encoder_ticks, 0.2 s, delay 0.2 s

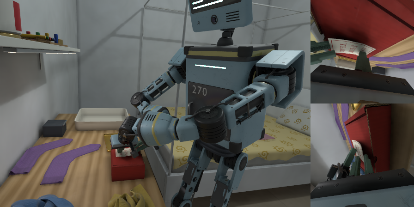R joints 51 32 -98 122 -18 -106 19, 363 -154 93, 81 -26 -52, -49 19 -85, 12. L joints 71 -4 -89 56 95 -49 -50, 438 -185 86, -10 -62 -78, 99 -16 0, 0. Torso joints 514. Base. Camera 796 560 523, -57 -78 -24, -82 57 7
2624,2416,928,3434,1848,839,2262,12,2860,1997,1031,2687,3131,1494,1481,0,514,0,0,2048

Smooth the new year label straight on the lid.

2643,2516,901,3566,1834,806,2262,45,2869,2001,1025,2700,3123,1494,1498,0,512,0,0,2048
